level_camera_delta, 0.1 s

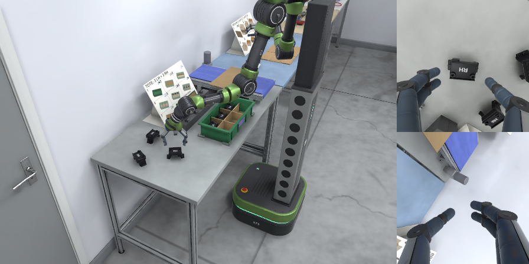R 360 836 2431, -87 47 15, -49 -76 -42, 28, tips 0 -23 146, 12 22 146, -12 22 146. L -137 1070 1406, 0 100 0, -100 0 -9, 82, tips 0 50 145, 12 -49 146, -12 -49 147. Base. Camera 2032, -1 58 81, 100 1 0

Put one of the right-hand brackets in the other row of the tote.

R500500500500500500501t500500500i500500500m500500500 L500527504500501500499t500500500i500500500m500500500 B500500500
